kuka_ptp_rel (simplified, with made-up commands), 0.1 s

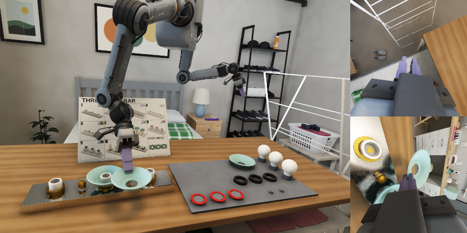R joints -32 74 -76 84 58 -37 31, 27 -664 109, 43 -57 -70, 42 -56 72, 4. L joints -14 10 1 124 -5 -82 4, 438 301 271, 48 13 -87, -4 -98 -17, 14. Torso joints 780. Base. Camera 292 -1194 446, -22 94 -26, 97 24 8

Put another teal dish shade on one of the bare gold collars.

R: PTP_REL {A1 -2.26, A2 -1.01, A3 -0.15, A4 -2.12, A5 0.30, A6 -0.47, A7 4.28}
R: GRIP(0.4)
